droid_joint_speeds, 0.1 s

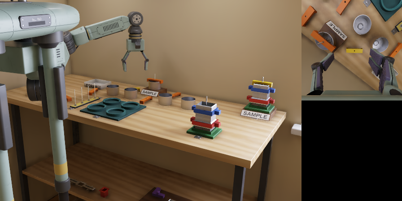R joints -29 106 77 78 76 106 94, 778 -113 126, -1 -1 -100, -56 83 0, 96. Torso joints 580. Base. Camera -727 -808 483, 88 36 -30, 38 -93 1

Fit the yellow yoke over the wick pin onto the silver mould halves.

[-0.12, -0.19, 0.20, 0.16, 0.15, -0.27, 0.12, 0.20, 0.005, 0.000, 0.000, 0.00]
